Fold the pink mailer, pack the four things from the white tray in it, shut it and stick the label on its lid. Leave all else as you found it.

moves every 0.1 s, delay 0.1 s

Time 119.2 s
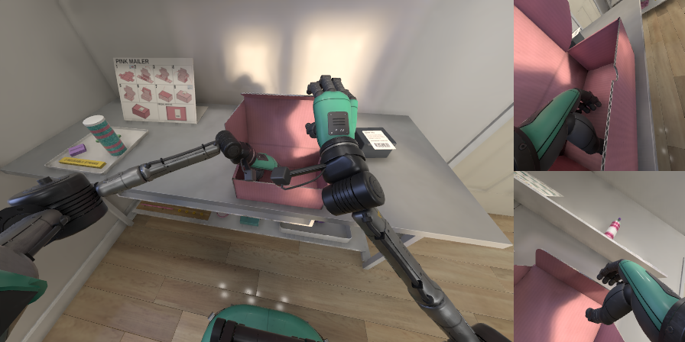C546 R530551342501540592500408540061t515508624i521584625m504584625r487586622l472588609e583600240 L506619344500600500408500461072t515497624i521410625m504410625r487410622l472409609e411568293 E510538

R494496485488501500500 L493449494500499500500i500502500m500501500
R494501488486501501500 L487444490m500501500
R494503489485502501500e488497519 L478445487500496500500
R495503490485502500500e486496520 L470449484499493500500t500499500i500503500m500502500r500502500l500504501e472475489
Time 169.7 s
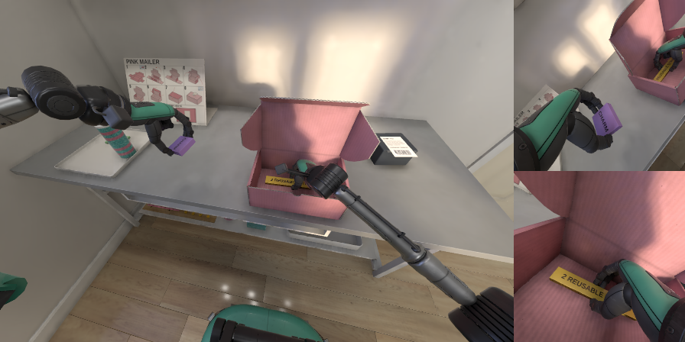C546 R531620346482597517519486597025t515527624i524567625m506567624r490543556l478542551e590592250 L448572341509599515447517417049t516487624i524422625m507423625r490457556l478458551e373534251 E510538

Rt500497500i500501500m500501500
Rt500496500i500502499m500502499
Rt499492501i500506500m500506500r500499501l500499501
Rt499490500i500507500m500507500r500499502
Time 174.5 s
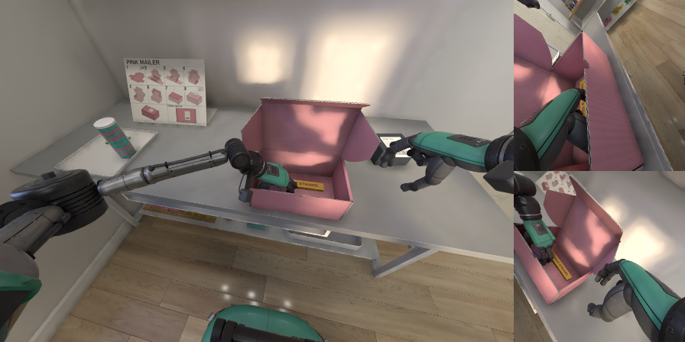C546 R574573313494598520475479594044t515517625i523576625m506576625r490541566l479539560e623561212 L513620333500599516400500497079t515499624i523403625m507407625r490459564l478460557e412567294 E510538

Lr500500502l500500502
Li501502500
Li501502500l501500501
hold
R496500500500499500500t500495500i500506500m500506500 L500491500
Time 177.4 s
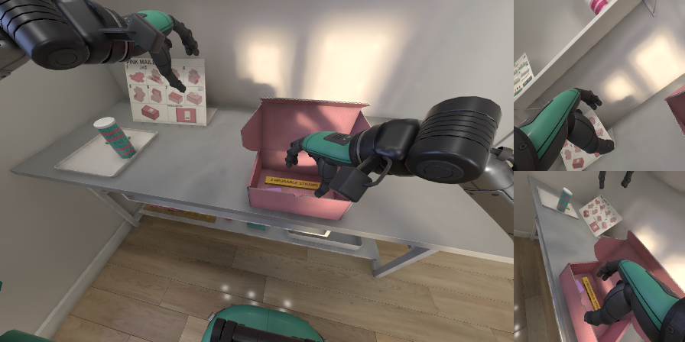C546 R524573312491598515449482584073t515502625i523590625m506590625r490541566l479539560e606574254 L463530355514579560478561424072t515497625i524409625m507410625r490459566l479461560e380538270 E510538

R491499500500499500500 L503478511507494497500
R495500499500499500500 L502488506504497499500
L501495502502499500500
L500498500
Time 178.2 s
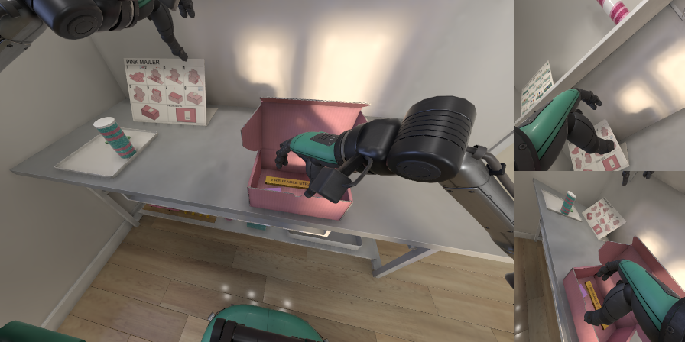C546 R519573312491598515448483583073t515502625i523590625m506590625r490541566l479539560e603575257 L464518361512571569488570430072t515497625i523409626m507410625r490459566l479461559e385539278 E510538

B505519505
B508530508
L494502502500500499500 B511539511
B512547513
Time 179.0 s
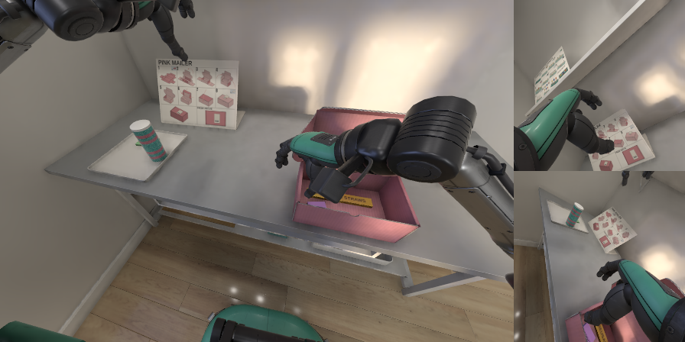C546 R519573312491598515448482583073t515502625i523590625m506590625r490541566l479539560e606575255 L464518361512571570488571430072t515497625i523409626m507410625r490459566l479461559e388539278 E510538

B517568519
B518568519
B517567518
B516563517
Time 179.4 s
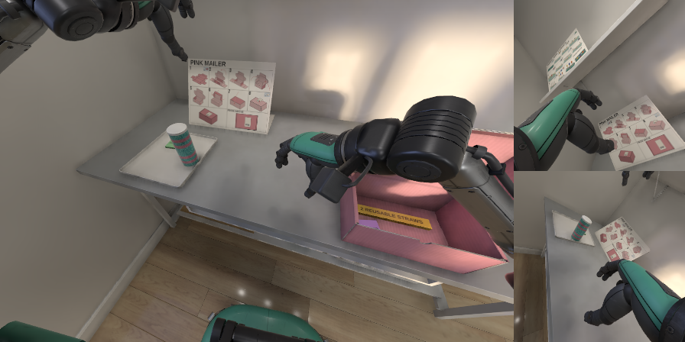C546 R519573312491598515448483583073t515502625i523590625m506590625r490541566l479539560e606575254 L464519361512571570488571430072t515497625i523409626m507410625r490459566l479461559e389539277 E510538

B515558516
B514552515
B512545512
B510535510
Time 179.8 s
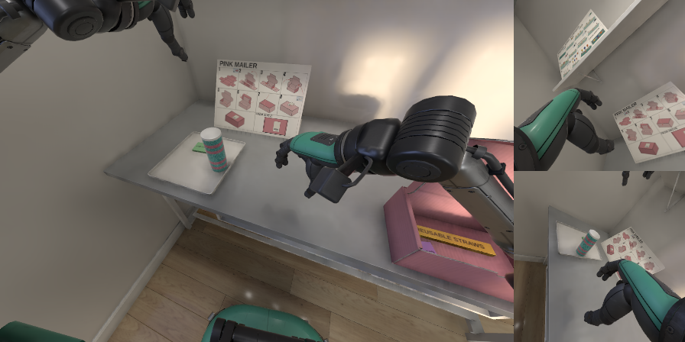C546 R520573312491599515447483583073t515502625i523590625m506590625r490541566l479539560e606575255 L464519361512571569488571430072t515497625i523409626m507410625r490459566l479461559e388539277 E510538

B507526507
B504516505
hold
hold
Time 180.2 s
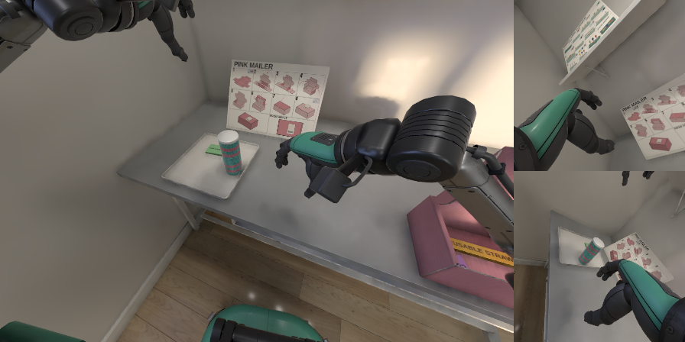C546 R520573312491599515447483583073t515502625i523590625m506590625r490541566l479539560e604575256 L464519361512571569488571430072t515497625i523409626m507410625r490459566l479461559e386539278 E510538

hold
hold
hold
hold
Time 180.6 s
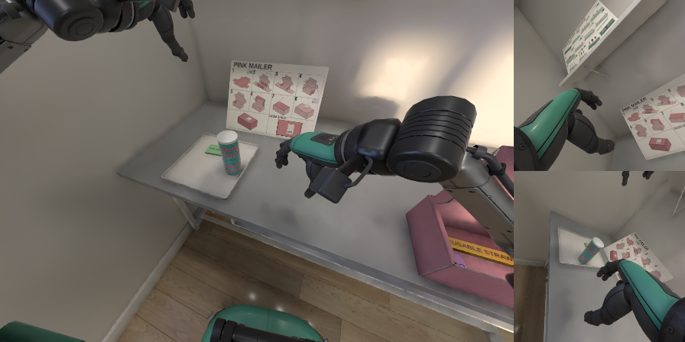C546 R519573312491598515448482583073t515502625i523590625m506590625r490541566l479539560e602575257 L464519361512571570488571430072t515497625i523409626m507410625r490459566l479461559e384539278 E510538

hold
hold
hold
hold
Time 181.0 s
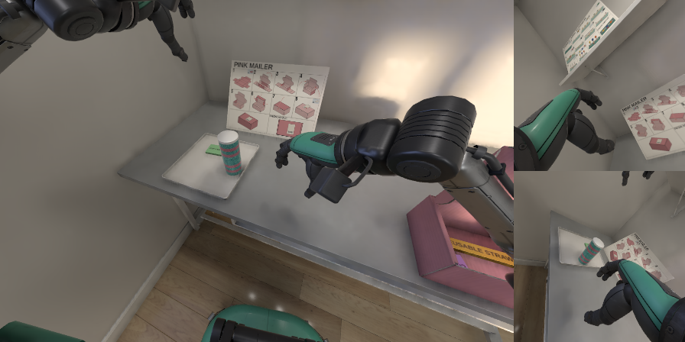C546 R519573312491598515448483583073t515502625i523590625m506590625r490541566l479539560e602575257 L464519361512571570488571430072t515497625i523409626m507410625r490459566l479461559e385539278 E510538

R498501503499501502500t500499500i500502500m500502500
R492505520496505512500t500494500i500507500m500507500
R486510539493509524500t500488499i500509500m500512500
R483514549491511530500t500487498i500512499m500514500
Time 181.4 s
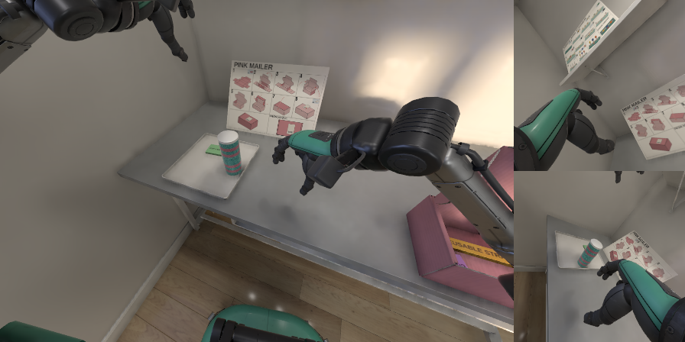C546 R517575318481597512453480586081t515499625i523595626m506595625r490541566l479539560e601577257 L464519361512571570488571430072t515497625i523409626m507410625r490459566l479461559e385539278 E510538

R482515550491511531500m500509500
R481515550491511531500i500505499
R481515550491512531500
R481515549490512531500
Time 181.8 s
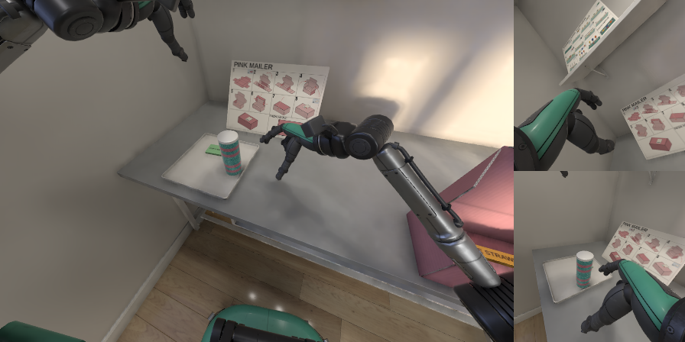C546 R508580338442581505477478595096t515488623i524606624m506606625r490541566l479539560e592587256 L464519361512571570488571430072t515497625i523409626m507410625r490459566l479461559e385539278 E510538

R481516548491512531500
R479521543491513531500
R478525535491513531500e467515497
R478528524491511528500e479510496
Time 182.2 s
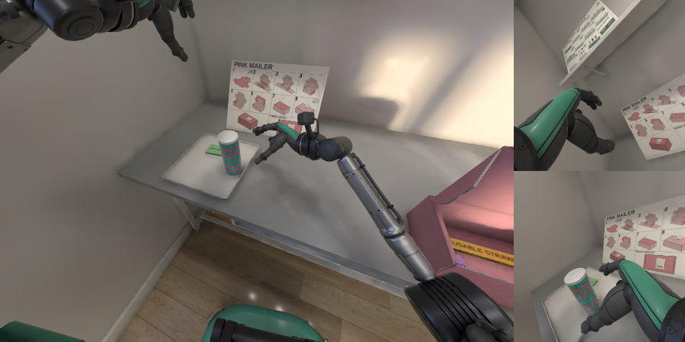C546 R497589358411546509504489599096t515488623i524606624m506606625r490541566l479539560e573596257 L464519361512571570488571430072t515497625i523409626m507410625r490459566l479461559e385539278 E510538

R481528514493510524500e488506496
R486522507495508518500e493504496
R491515503497505511500e496503497
R496507501498502505500e497502499
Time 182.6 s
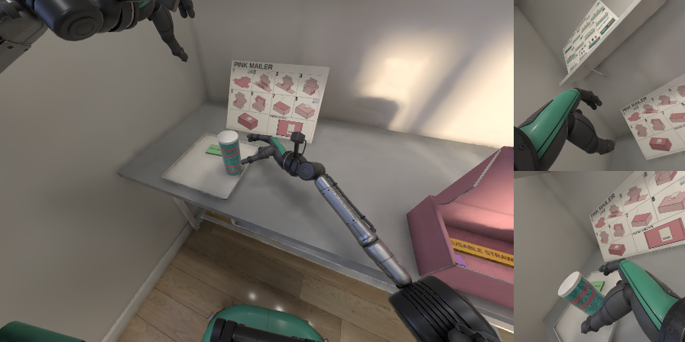C546 R491596362404523516516498599096t515488623i524606624m506606625r490541566l479539560e570597256 L464519361512571570488571430072t515497625i523409626m507410625r490459566l479461559e385539278 E510538

Re499501499
hold
hold
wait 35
R488504503e498496507
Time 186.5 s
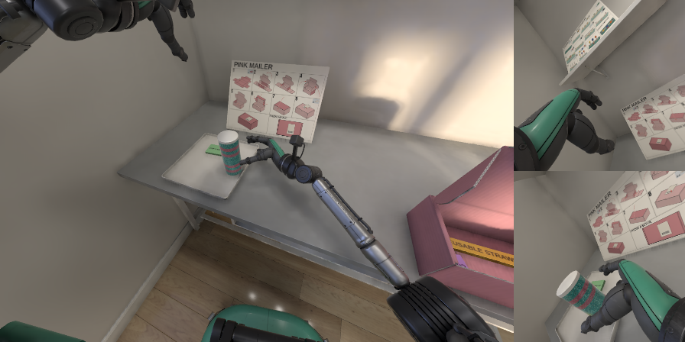C546 R490598362404521517517500599096t515488623i524606624m506606625r490541566l479539560e570598255 L464519361512571570488571430072t515497625i523409626m507410625r490459566l479461559e385539278 E510538

R477508506e492494512
R474509506e486495512
R477509505
R479507504
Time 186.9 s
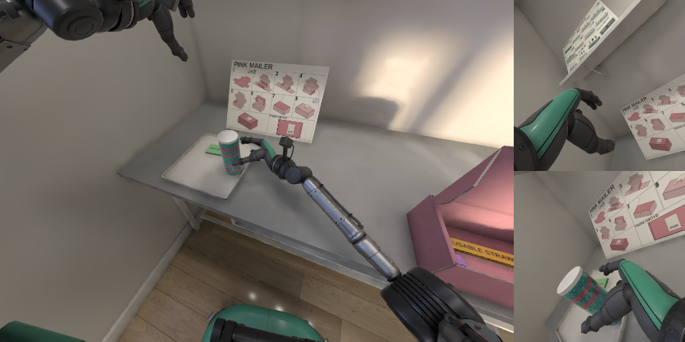C546 R483600364404521517517500599096t515488623i524606624m506606625r490541566l479539560e567596259 L464519361512571570488571430072t515497625i523409626m507410625r490459566l479461559e385539278 E510538

R482506503
R490504502
hold
R500500500
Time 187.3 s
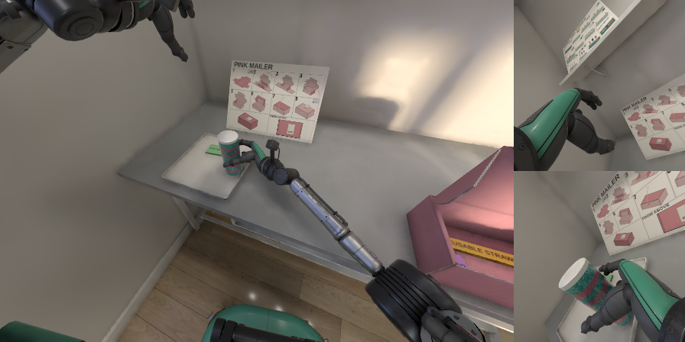C546 R476603366404521516517500599096t515488623i524606624m506606625r490541566l479539560e561595261 L464519361512571570488571430072t515497625i523409626m507410625r490459566l479461559e385539278 E510538

Rt500508502i500497501m500498500
Rt500511502i500495501m500495500
hold
Rt500506500i500495500m500495500
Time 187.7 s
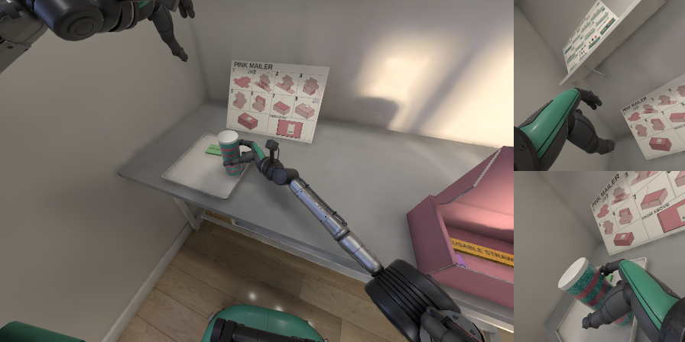C546 R476603366404521517517500599091t515496624i523602625m506603625r490541566l479539560e561595261 L464519361512571570488571430072t515497625i523409626m507410625r490459566l479461559e385539278 E510538

Rt500504500i500495500m500495500
Rt500503500i500495500m500495500
Rt500505500i500495500m500495500
Ri500495500m500495500
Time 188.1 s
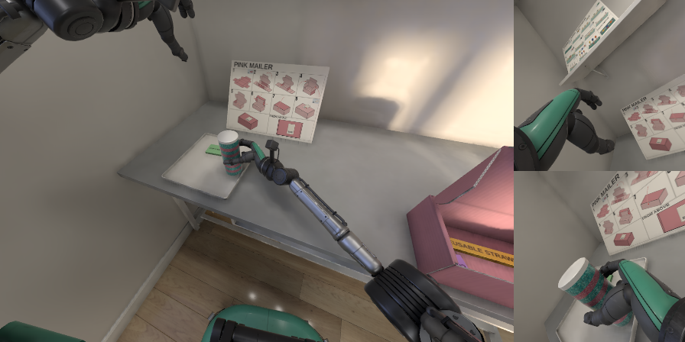C546 R476603366404521517517500599080t515501625i523595625m506597625r490541566l479539560e561595261 L464519361512571570488571430072t515497625i523409626m507410625r490459566l479461559e385539278 E510538

Rt500504500i500495500m500495500
Rt500504500i500495500m500495500
Rt500504500i500495500m500495500
Rt500504500i500495500m500495500
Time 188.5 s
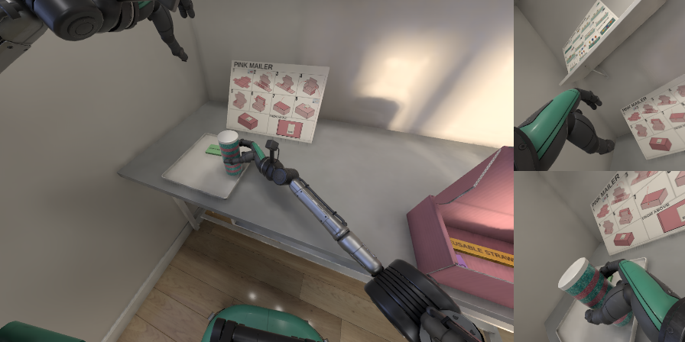C546 R476603366404521517517500599068t515506625i523589625m506590625r490541566l479539560e561595261 L464519361512571570488571430072t515497625i523409626m507410625r490459566l479461559e385539278 E510538

Rt500504500i500495500m500495500
Rt500499500i500495500m500495500
Ri500501500m500495500
Rt500508500i500497500m500497500l500500499
Rt501518499i500494500m500495499r500500497l500500498
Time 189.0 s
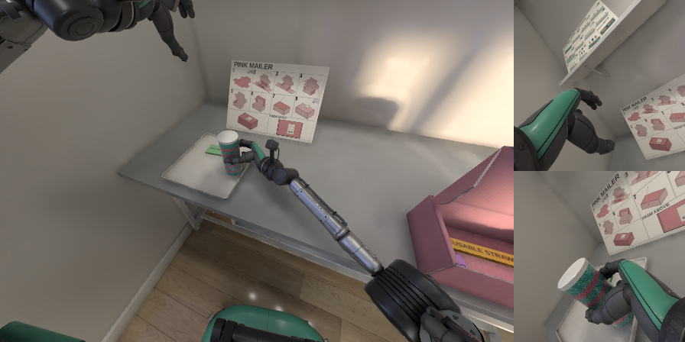C546 R476603366404521517517500599064t515506624i523585625m506584626r490541566l479539560e561595261 L464519361512571570488571430072t515497625i523409626m507410625r490459566l479461559e385539278 E510538

Rt501525497i499489499m500492498l501500497
Rm500491498r500500497
Rt501523497i499487499m500488498r500500497l501501497
hold
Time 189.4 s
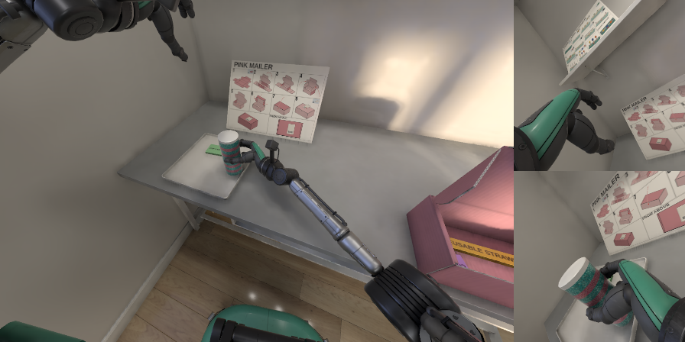C546 R476603366404521517517500599059t515510624i523585625m506585625r490540563l479539557e561595261 L464519361512571570488571430072t515497625i523409626m507410625r490459566l479461559e385539278 E510538

Rr500500497l500500498
Rr500500497l500500498
R500497500 L500503501499500500500t500501500i500499500
R501484498501500499500r500501497l500501498 L498520508495501501500t500496500i500501500m500502500r500500499
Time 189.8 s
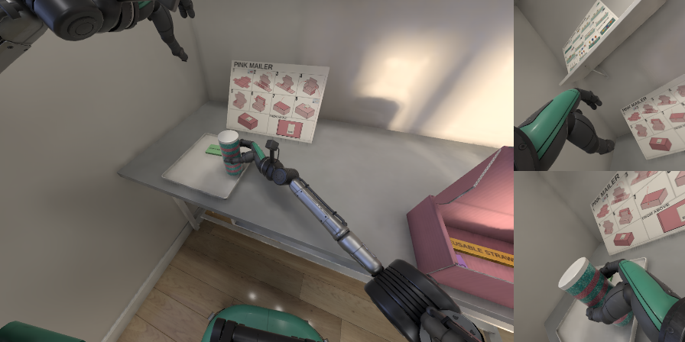C546 R476603366404521517517500599059t515510624i524585625m507585625r490540559l479540554e561595261 L464519361512571570488571430072t515497625i523409626m507410625r490459566l479461559e385539278 E510538

R503469496501499497500 L497540515490501502500t500500499m499500500r500501500
R508463489501498491500e508501497 L495550519487501503500t500497500m500502500r500500499
R515465481501497484500t503522497r500501499l500501499e525494502 L496552520486502503500t500502500m500499500r500500501
R522468472502495477500e540486506 L496552520487502503500
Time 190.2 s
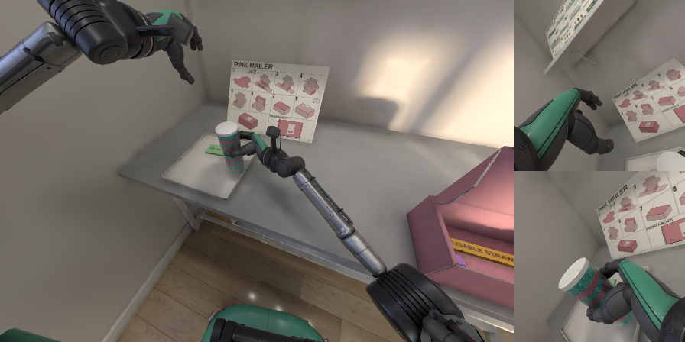C546 R478592363406529515515498599059t514510624i523584625m507585625r490541557l479540552e562596260 L463535367511581558485559421069t515495624i523410626m506411625r490460566l479461559e385542278 E510538

R527472466502493472500e544480509 L496551519487502503500i500499500
R528478462502492468500r499501499l500501499e541477510 L496551519487502503500
R528483461502492466500e536474510 L495552520487501503500
R528488460502491466500e532473510 L495552520487501503500r500500499
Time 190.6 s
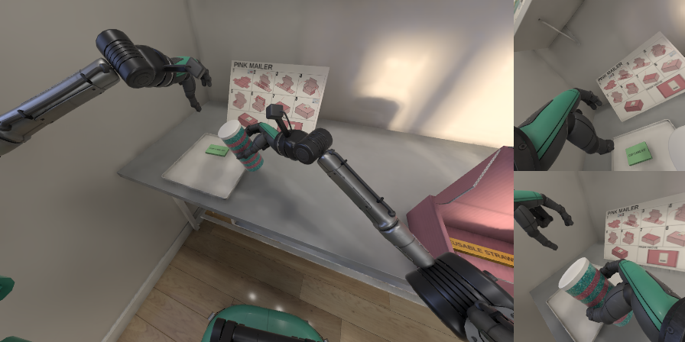C546 R490583349424564509504491600059t514510624i523584625m507585625r490542556l478542551e577589263 L461558375509591541480542412071t515496625i523410626m506410625r490460567l479461559e387546280 E510538

R527492460502491466500e527472510 L495551520487501503500
R527495460502491466500e522472510 L496552520487502503500
R527496461502491466500e518472511 L496551520487502503500
R527497460501491466500e515471512 L496551520487501503500
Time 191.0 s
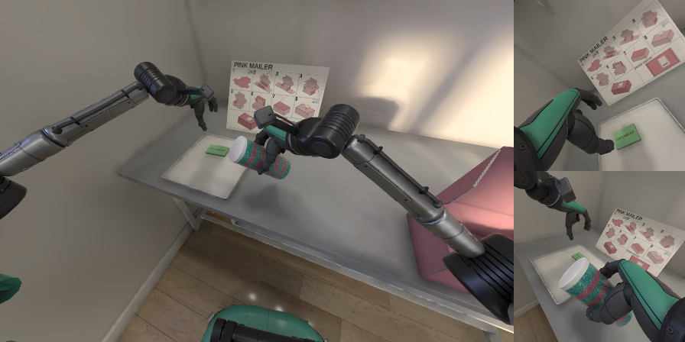C546 R502580332461592505489489599059t515510624i523584625m507585625r490543556l478542551e589579266 L459580383505597523476523406072t515496625i523409626m506410625r490460566l479461559e392551285 E510538

R527498460501492466500e513468513 L496550521488501503500
R525498464501493468500e509471511 L496545520489501502500
R521499469501493473500e504478509 L496539518491501502500
R515499477500495480500 L496527513494501502500
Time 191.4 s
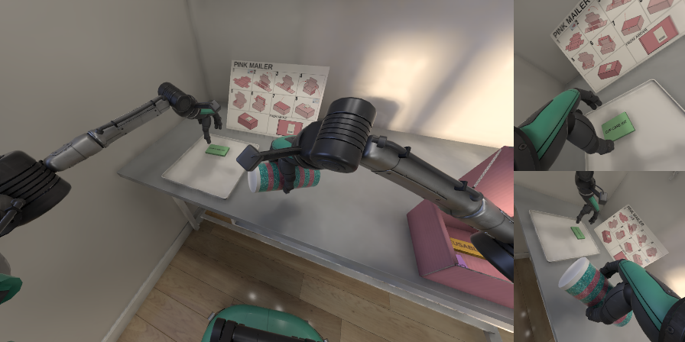C546 R515580317504600506475495597059t515510624i524584625m507585625r490543556l478542551e594567271 L457600391502600505474505404072t515497625i523409626m506410625r490460566l479461559e402555293 E510538

R510500485499497487500 L498517508496500501500
R505499493499498493500 L499506504
L500501501500500500500
hold
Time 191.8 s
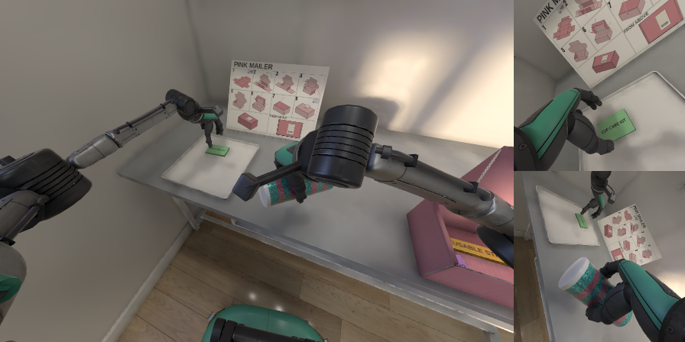C546 R519579312520598507471500596059t515510624i524584625m507585625r490543556l478542551e594563273 L456607394500600500473500404072t515497625i523409626m506410625r490460566l479461559e408557296 E510538

hold
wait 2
L499510500500501500500
L498521500500502500500
L498526500500502500500
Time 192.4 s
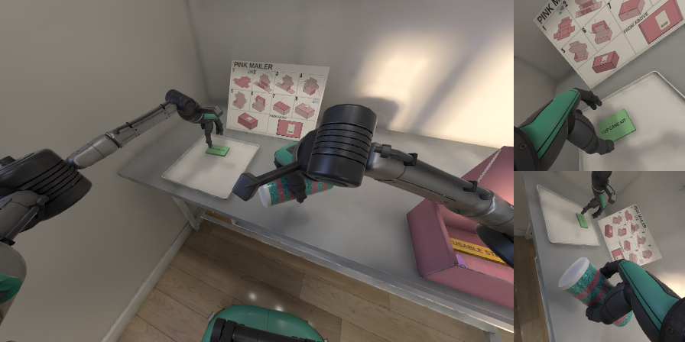C546 R519579312520598506471500596059t515510624i524584625m507585625r490543556l478542551e594563273 L456608394500600500473500404072t515497625i523409626m506410625r490460566l479461559e408558296 E510538

L499522501
L499519500
L500516500501501500500
L500510499
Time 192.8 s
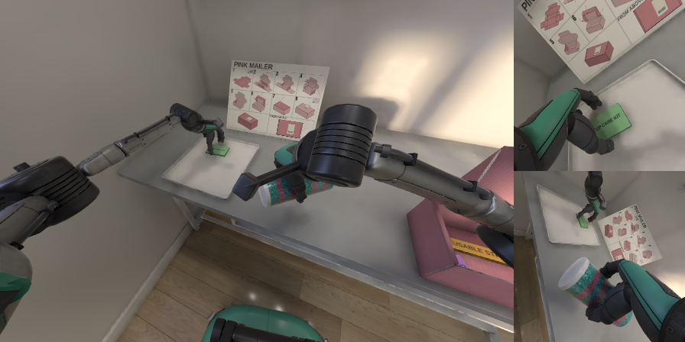C546 R519579312520598506471500596059t515510624i524584625m507585625r490543556l478542551e594563273 L456618394500600500471500404072t515497625i523409626m506410625r490460566l479461559e410561296 E510538

hold
hold
Lt500498500i500501500m500503500
Lt500496500i500504500m500505500
hold
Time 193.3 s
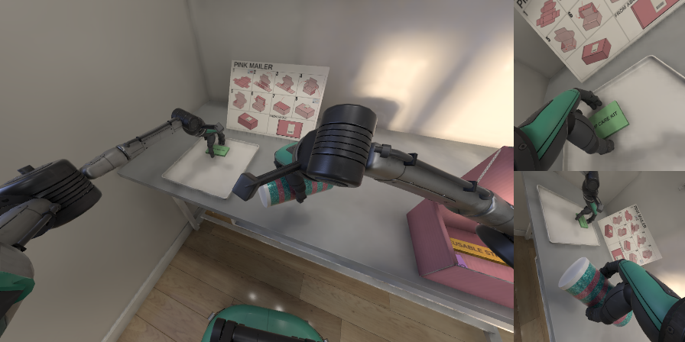C546 R519579312520598506471500596059t515510624i524584625m507585625r490543556l478542551e594563273 L456620394500600501471501404071t515496625i523410626m506410625r490460566l479461559e410562295 E510538

Lt500496500i500504500m500505500
Lt500496500i500504500m500505500
Lt500496500i500504500m500505500
Lt500496500i500504500m500505500
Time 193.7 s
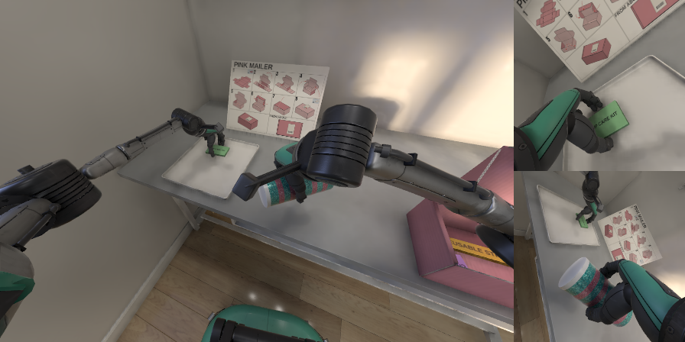C546 R519579312520598506471500596059t515510624i524584625m507585625r490543556l478542551e594563273 L456620394500600501471501404062t515492625i523415626m506416625r490460566l479461559e410562295 E510538

Lt500496500i500504500m500505500
Lt500496500i500504500m500505500
Lt500496500i500504500m500505500
Lt500501500i500505500m500499500
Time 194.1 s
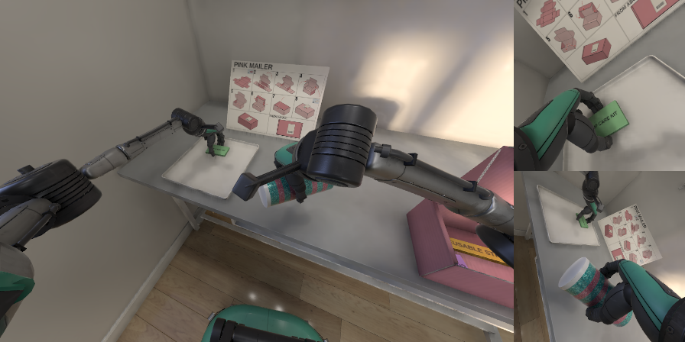C546 R519579312520598506471500596059t515510624i524584625m507585625r490543556l478542551e594563273 L456620394500600501471501404054t515489625i523419626m506421625r490460566l479461559e410562295 E510538

Li500505500m500499500
Li500505500
Lt501493499i500502499m500504499
Lt501487499i500503499m500506499r500500497l500500498
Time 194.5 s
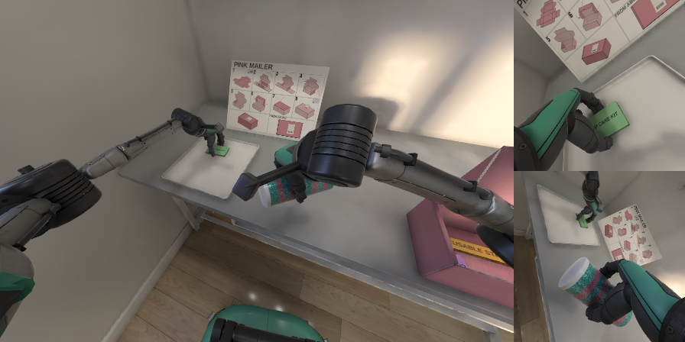C546 R519579312520598506471500596059t515510624i524584625m507585625r490543556l478542551e594563273 L456620394500600501471501404054t515491625i524423626m506421625r490460566l479461559e410562295 E510538

Lt501483498i499506499m500508498l501500497
Lr500500497
Lt501484498i499508499m500508498r500500497l501499497
Lr500500497
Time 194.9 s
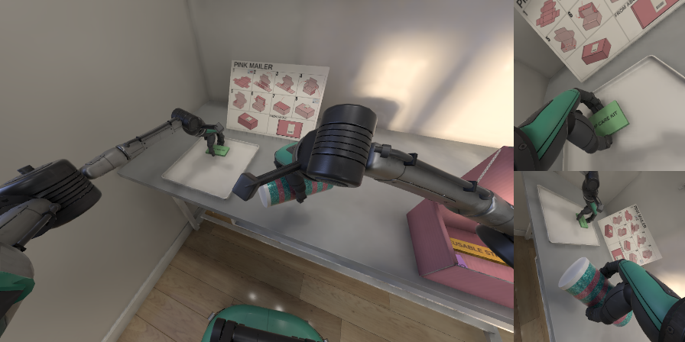C546 R519579312520598506471500596059t515510624i524584625m507585625r490543556l478542551e594563273 L456620394500600501471501404050t515488624i523422625m506422625r490460563l479461557e410562295 E510538

Lr500500497l500500498
Lr500500497l500500498
L500497500
L499484497
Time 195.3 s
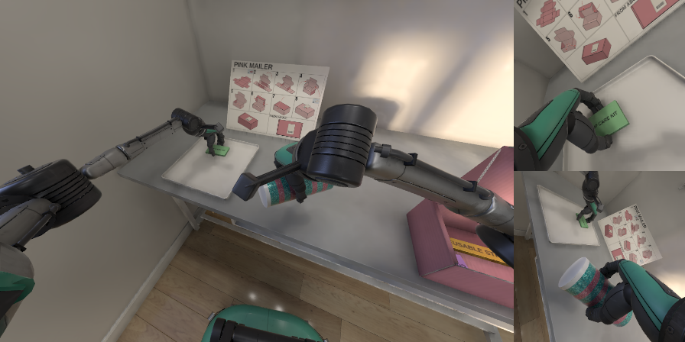C546 R519579312520598506471500596059t515510624i524584625m507585625r490543556l478542551e594563273 L456620394500600501471501404050t515488624i523422625m507423625r491460559l479460554e410562295 E510538

L499467493500501500500r499499498l500499498e486486497
L498456485501502500500e478482492
L497453475502503499500
L495453466503505498500r500498499l500499499
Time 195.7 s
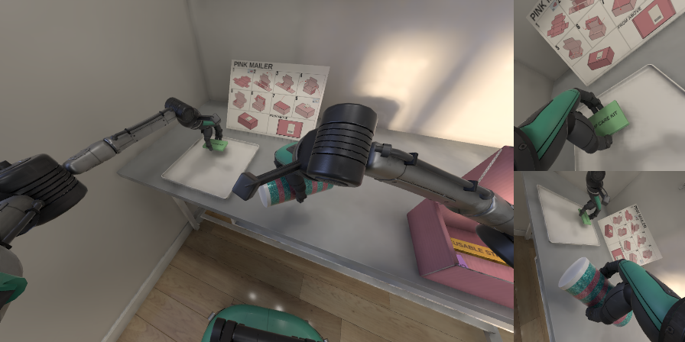C546 R519579312520598506471500596059t515510624i524584625m507585625r490543556l478542551e594563273 L455607389500600502469502405050t515488624i523422625m507423625r490459557l478459551e401556292 E510538

L493455458503506498500
L492461451503507498500
L492467446504508498500
L491474442504508498500
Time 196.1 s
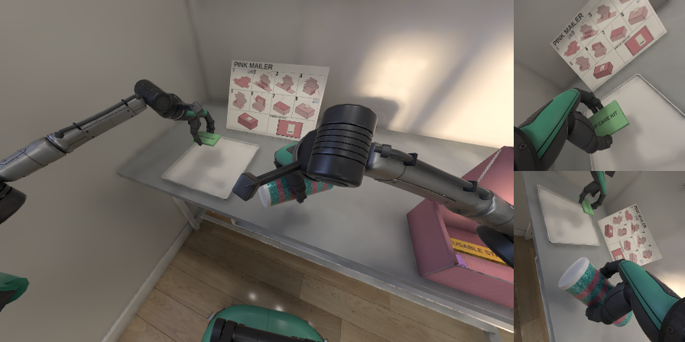C546 R519579312520598506471500596059t515510624i524584625m507585625r490543556l478542551e594563273 L453591375503600507462507408050t515488624i523422625m507423625r490458556l478458551e390551282 E510538

L491479440504509498500
L492482444504508497500
L493484452503507497500
L495489465502505498500
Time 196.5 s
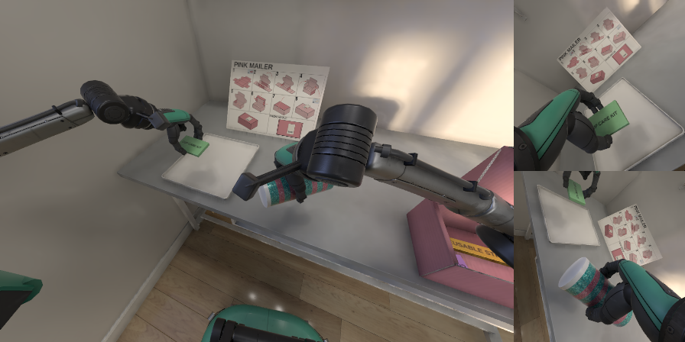C546 R519579312520598506471500596059t515510624i524584625m507585625r490543556l478542551e595563273 L449582351507599513452515413050t515488624i523422625m507423625r490457556l478458551e376540262 E510538

L497494479501504499500
L499498490t500485498i500508499
L499499497
hold
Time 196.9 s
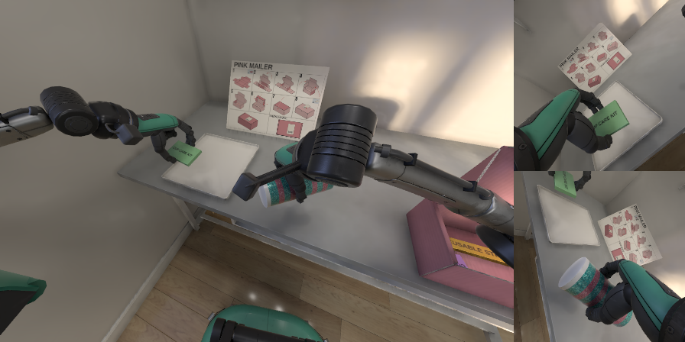C546 R519579312520598506471500596059t515510624i524584625m507585625r490543556l478542551e594563273 L448579341509598515448518417050t515488624i524423625m507423625r490457556l478458551e373533251 E510538

hold
hold
hold
B500499500
B498494498
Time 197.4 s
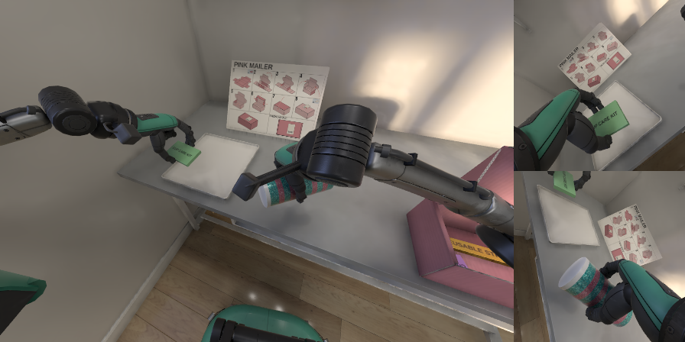C546 R519579312520598506471500596059t515510624i524584625m507585625r490543556l478542551e594563273 L448578341509598515448517416050t515488624i524423625m507423625r490457556l478458551e373533251 E510538

B496487496
B494479494
B493472493
B491466491
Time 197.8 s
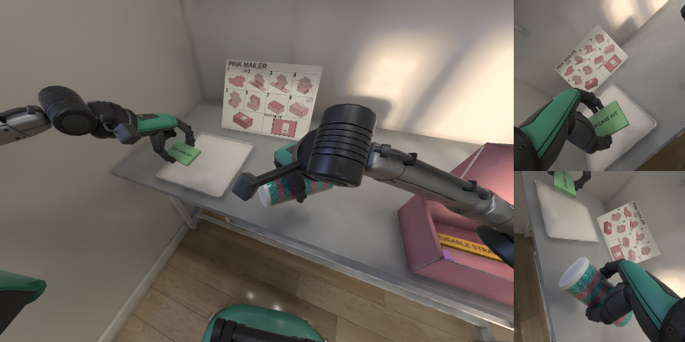C546 R519579312520598506471500596059t515510624i524584625m507585625r490543556l478542551e593563274 L448579341510598515448517416050t515488624i524423625m507423625r490457556l478458551e372533251 E510538

B489461489
Rt500523497i500488499m499489498 B487456487
B486452486
B485448486
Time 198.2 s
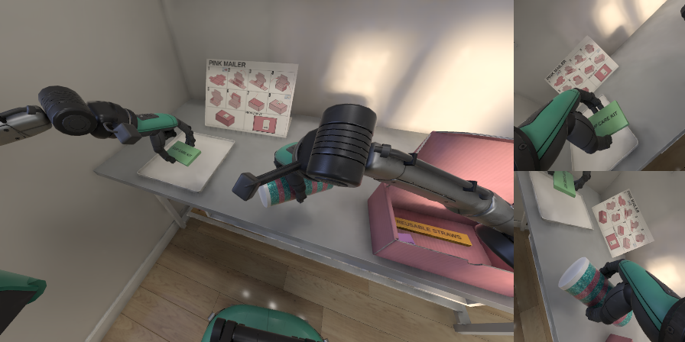C546 R519579312520598506471500596059t515510624i524584625m506585625r490543556l478542551e592563274 L448579341510598514448517416050t515488624i524423625m507423625r490457556l478458551e371533251 E510538

B485444485
B484442484
Lt502485499i499508499m499509498 B483441483
B483441483
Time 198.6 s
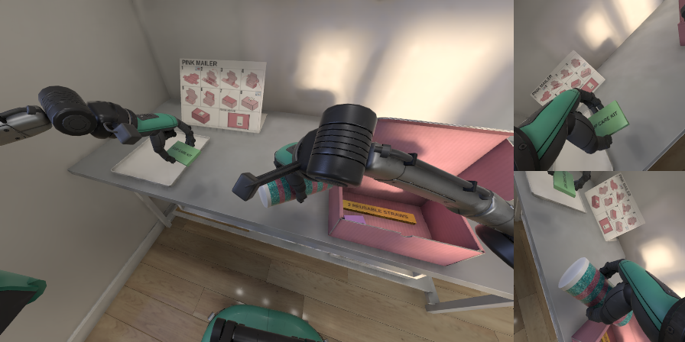C546 R519579312520598506471500596059t515510624i524584625m506585625r490543556l478542551e591563275 L448579341509599515448517416050t515488624i524423625m507423625r490457556l478458551e370533251 E510538

B484441484
B484443484
B484445485
B485449485
